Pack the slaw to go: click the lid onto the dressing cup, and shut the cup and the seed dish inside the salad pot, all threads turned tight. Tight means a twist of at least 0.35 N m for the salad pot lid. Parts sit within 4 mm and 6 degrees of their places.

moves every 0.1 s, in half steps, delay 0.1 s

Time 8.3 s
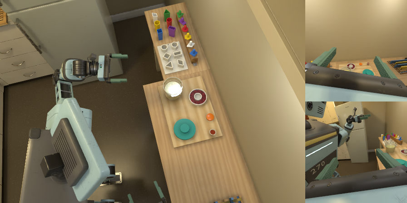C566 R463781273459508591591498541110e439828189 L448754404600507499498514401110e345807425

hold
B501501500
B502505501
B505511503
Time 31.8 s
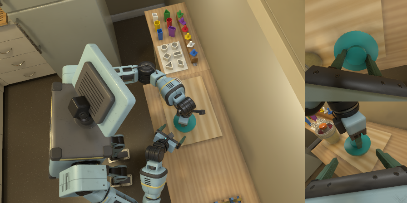C566 R501826351544559568583501445110e462831249 L515837371500600500477500403055e465796428

R496512573510490497500 L492448583501460502500e481448571
R497512572509490495500 L492456588500462500500e475454572
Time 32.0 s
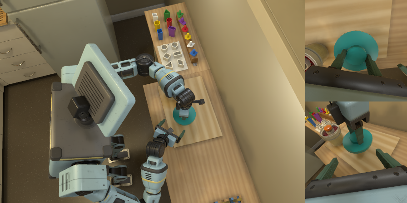C566 R501827359542556571585502448110e463833254 L514831380500600500491500400055e463790436

R498514573511488494500 L491464593500462500500e470466571
R498514573511488494500 L488472597500462500500
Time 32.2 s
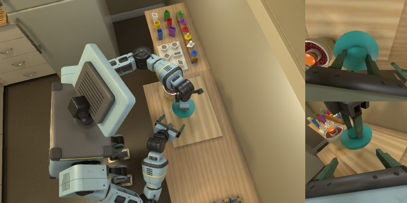C566 R501829365541553574587502451110e463834257 L514828387501600500502500400055e461788440

R497516572511488494500 L486478598501460502500
R496518570511488494500 L487486586501460502500
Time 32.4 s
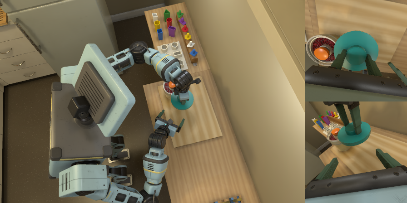C566 R501830373538550578589502455110e463836262 L512825398500600500517500401055e458786447

R496520570511488494500 L488492567500462500500
R496520570510488497500e501508545 L491496543500448500500
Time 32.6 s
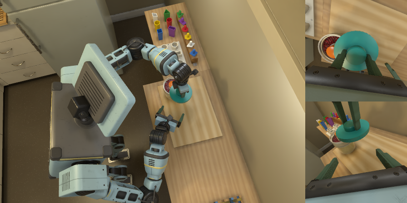C566 R500833383535545582592502460110e463839270 L510824408500600500535500406055e452785456

R498520569510490497500e502504542 L496498518500420500500
R498522569511490494500 L499500503500400500500
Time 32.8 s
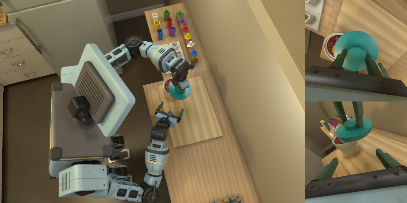C566 R500834388533543584593502463110e463839272 L510824410500600500551500414055e451785457

R496528565511488494500 L502500499500396500500
R495534564511488494500 L502500499500394500500e500492500
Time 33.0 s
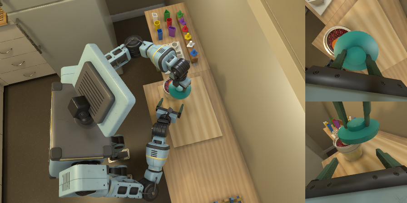C566 R500837396530539587594501467110e463839277 L510824410500600500580500440055e451786457

R495536559511488494500 L502500499500394500500e499478503
R494536548509490495500 L500498500500394500500
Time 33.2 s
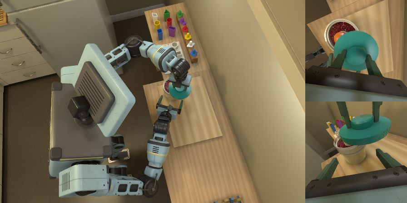C566 R500841402527535590596501471110e463840281 L510824410500600500597500475055e451785457

R495532534505494497500 L499500498500394500500
R497522520504496498500 L500498500500416500500
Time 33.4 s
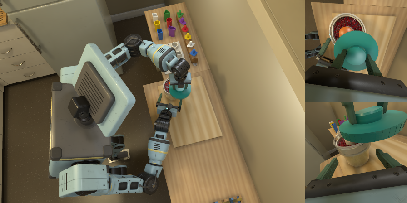C566 R499845407524532592597500474110e462840285 L510824410500600500599500514055e451783458

L500500500500460500500
hold
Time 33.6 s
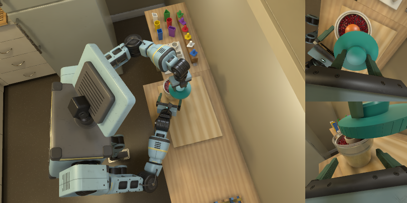C566 R499847409523531592597500476110e462840286 L510824410500600500592500540055e451784457

hold
L500500500500500500500
R502502504 L491500509500496500500
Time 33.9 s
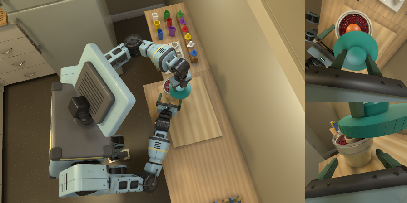C566 R499847409523531592597500476110e462840286 L510824410500600500591500540055e451784457

R504504507 L476500524500490500500
R505506513 L465506537500486500500
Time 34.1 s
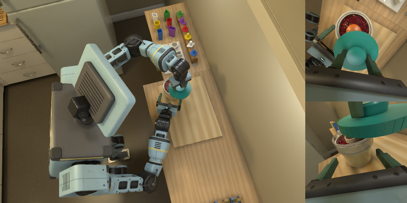C566 R499847409523531592597500476110e462840286 L510824411500600500591500542055e450784458

R506506520 L460514544500484500500
R505506522498500501500 L464518539500486500500
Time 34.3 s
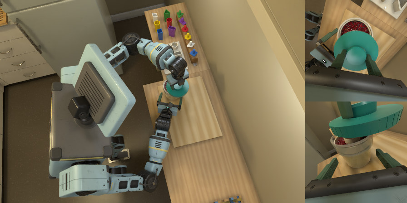C566 R500848410523531592597500476110e463840288 L506824415501600500589499546055e447784462

R507506521 L477516526498490501500
R507504521 L490516510499494503500
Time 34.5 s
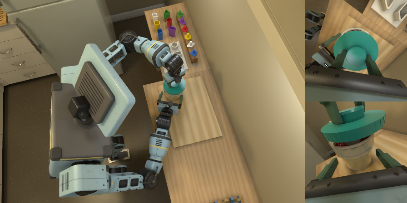C566 R501848413523531592597500476110e463839290 L502826419501600500586499551055e442786466

R507504521498500501500 L496516502501498502500
R505502522 L500516500
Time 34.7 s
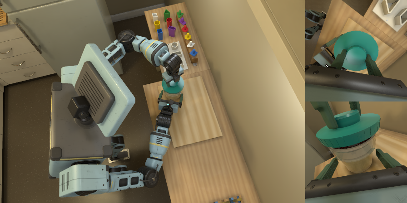C566 R501849415523531592597500476110e463838292 L501828421500600499585500553055e441786468

R504500520 L501516502
R503500514499500498500 L500516500
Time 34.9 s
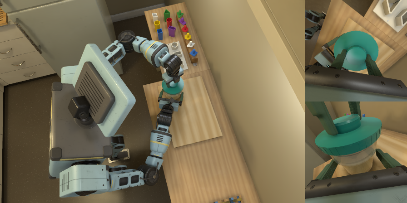C566 R502849418523532592597501476110e464837296 L501830421500600500585500553055e441788467

R503500510 L500514500
L500512500
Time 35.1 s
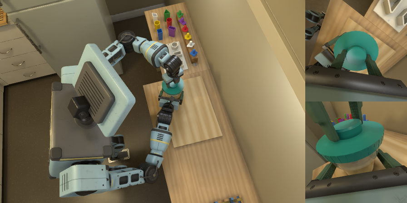C566 R502849419523532592597500476110e464836297 L501831421500600500585500553055e441788468

hold
hold
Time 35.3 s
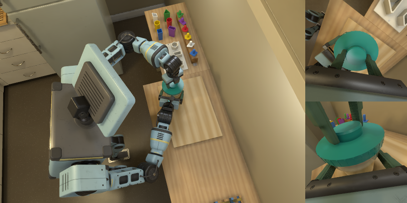C566 R503849419523532592597500476110e464836297 L500832421500600500585500553055e441788468

R501502502498500501487 L501508502500532500500
L501510502500566500500e500498500
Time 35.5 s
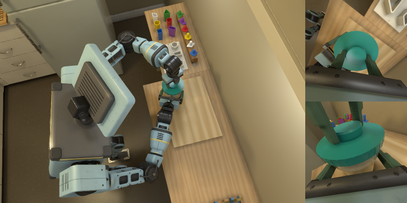C566 R503849419523532592597500476107e464836297 L500832421500600500586500551055e441788468

L501510502500590500500e500496500
L501508502500602500500e500498500
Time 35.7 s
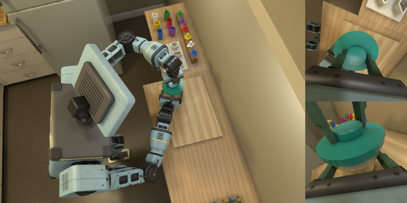C566 R502849420523533592597500476102e464836298 L500832421500600500599500515055e440787468

R503500501500500500492 L500508500500606500500e500500500
L500508500500608500500e500500500
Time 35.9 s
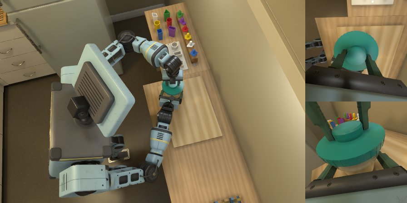C566 R502849420523533592597500476102e464836298 L500832421500600500599500487055e440787468

L501508502500608500500e500500500
L501508502500608500500e500498500
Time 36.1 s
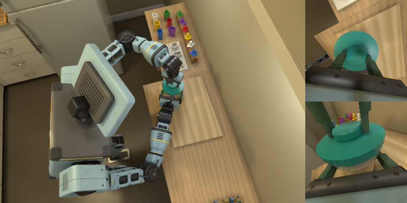C566 R502849420523533592597500476102e464836298 L500832421500600500586500450055e440787468

R501500502500496500500 L501508502500606500500
R500500500500494500500 L501508502500608500500
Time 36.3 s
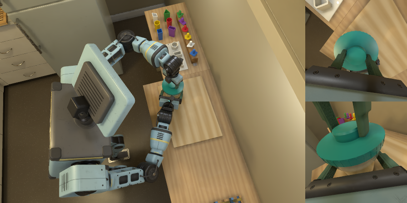C566 R502849420523533592597500476102e464836298 L500832421500600500561500421055e440787468

R500500500500490500500 L500508500500608500500
R498500501500486500500 L500508500500608500500
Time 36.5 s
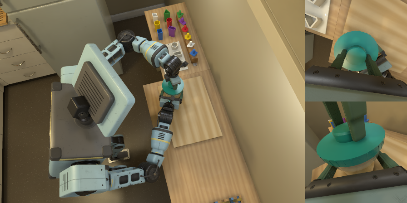C566 R503849420521533592598500478102e465834297 L501832421500600500526500403055e440787468

R496502502500484500500 L500508500501608502500
R498502501500484500500e532458497 L500508500501606502500
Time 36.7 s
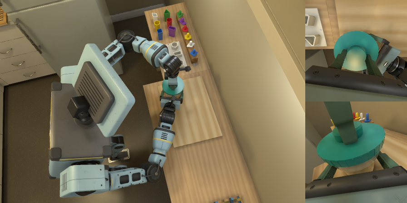C566 R503849419515532593599500484102e469830296 L501832421500600500477500403055e440787468

R498504501498482501500 L501508502500608500500
R498504501498482501500e516474505 L501506502500608500500e500494500
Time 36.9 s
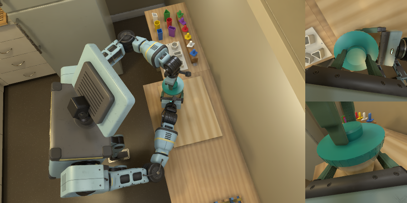C566 R503849419511532594599500488102e471827296 L501832420500600500450500413055e440787468

R498504501497482499500 L501506502501608502500
R498504501497480499500 L498506501501608502500
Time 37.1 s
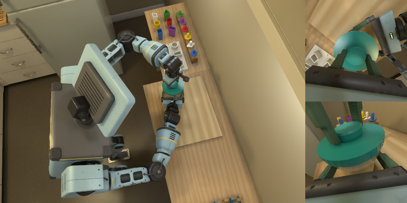C566 R503849419506532595600500494102e472825296 L501832421500600500421500439055e440786468

R498504501497480499500 L498506501500608500500
R498502501500480500500 L500506500500606500500
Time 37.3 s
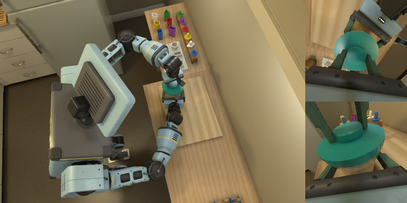C566 R503849420498533594600500503102e471826299 L500832421500600500401500483055e440786468

R499504498500480500500 L500506500500608500500
R499504498500482500500 L502506499501608502500
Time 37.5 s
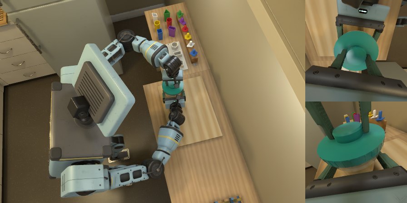C566 R502849420493532594600500508102e471826300 L500832421500600500401500512055e440786468

R500504500500486500500 L500506500501606502500e500494500
R498504501497488499500 L501506502500606500500
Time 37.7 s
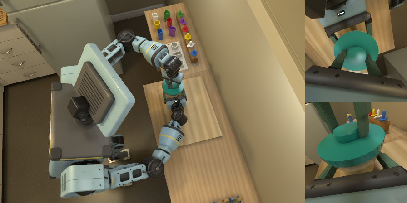C566 R502849419487532594599500514102e470826302 L501832420500600500413500549055e440786468

R498502501497488499500 L501504502501608502500
R497502499500490500500 L500504500501608502500
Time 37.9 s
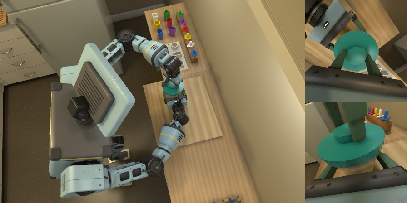C566 R503849419483533593598500518102e470825305 L501833421501600500446500584055e440785468

L500504500501608502500
L501504502501606502500
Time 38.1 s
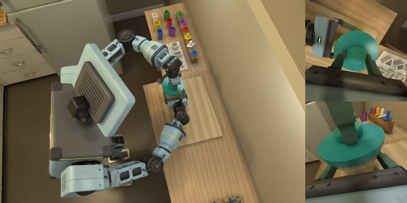C566 R503849419481532593598500520102e470825305 L501833420500600500473500596055e440785468

L501504502501598502500
L501504502502584499500
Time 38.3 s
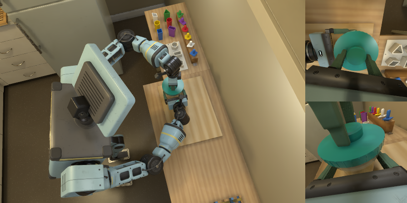C566 R503849419481532593598500520102e469825306 L501833420500600499511501599055e440786468

L501504502502570499500e502494499
L499504503500554500500
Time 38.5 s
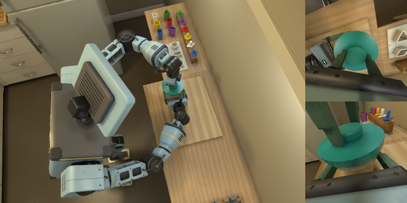C566 R503849419481532593598500520102e469825306 L501833420501600500537500593055e440786468

L499504503501532502500
hold
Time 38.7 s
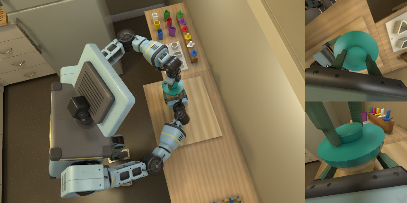C566 R502849419482532593598500519102e469825305 L501833420500600500552500585055e440785468

hold
R498502501 L501500502500500500500
hold
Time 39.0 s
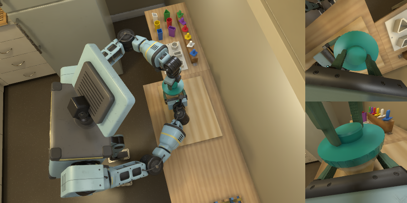C566 R502849419482532593598500519102e469825305 L501833420500600500553500585055e440785468

hold
hold
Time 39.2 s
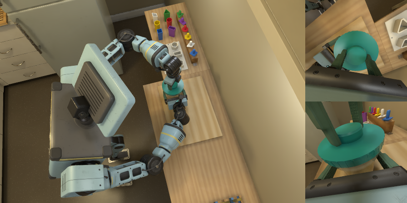C566 R502849419482532593598500519102e469825305 L501833420500600500552500585055e440785468

L500500500500500500500
hold
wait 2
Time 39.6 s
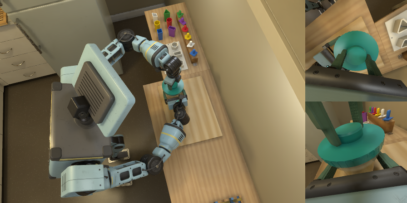C566 R502849419481532593598500520102e469825306 L501833420500600500552500585055e440785468

R498502501497498499510 L500500500500502500521
hold
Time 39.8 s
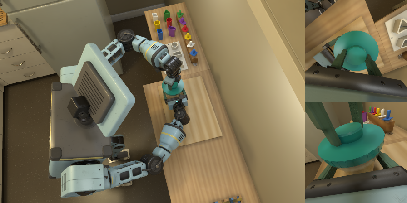C566 R502849419481533593598500520109e469825306 L501833420500600500552500585063e440785468

R498500501500498500500 L500500500500500500500
R500500500
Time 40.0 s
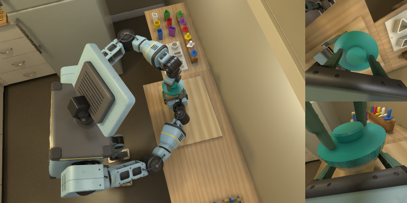C566 R502849420481533592598500521110e470824306 L501833421500600500553500585076e440785468

hold
R502498490 L500490500500504500500
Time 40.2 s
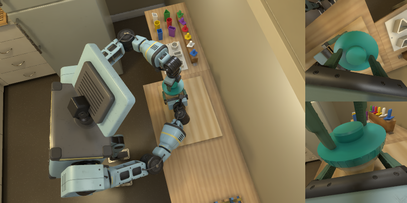C566 R502849420480533592598500521110e469825306 L501833420500600500552500585076e440785468

R507494474 L501476502500506500500
R511492453 L498460501502498495500
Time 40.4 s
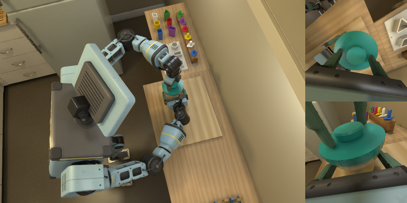C566 R503849417480533592598500521110e470825303 L501830421500600500554500584076e440784468

R515486435 L493450499501486486500
R516480428 L485444497504480478500
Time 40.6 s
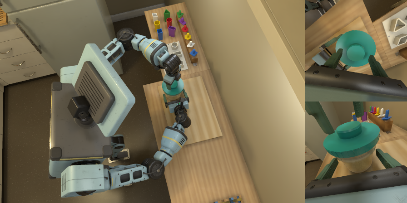C566 R504848413480533592598500521110e471825300 L500827421503600500552498585076e440783468

R516472428 L476442497504476473500
R514470441 L474448498503478476500
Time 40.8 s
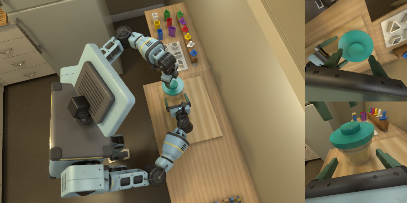C566 R505845405480533592598500521110e472826293 L498820420512599503545492589076e437781470

R511474456 L482458500502482483500
R505482475 L489476501502488490500
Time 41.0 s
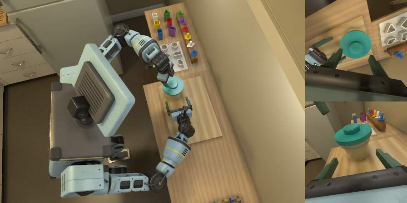C566 R507842398480533592598500521110e474825286 L496815420521598505536488592076e434779473

R503492489
hold
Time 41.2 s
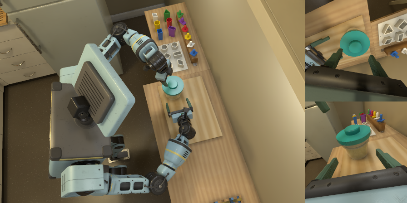C566 R507840396480533592598500521110e474824283 L495813420524597506532486594076e433778474

hold
hold
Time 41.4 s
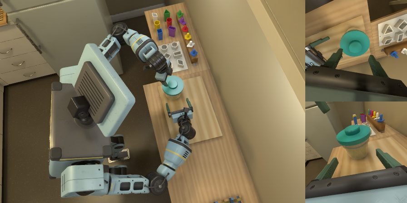C566 R507840396480533592598500521110e474824283 L495813420523597506532486594076e433778474

hold
hold
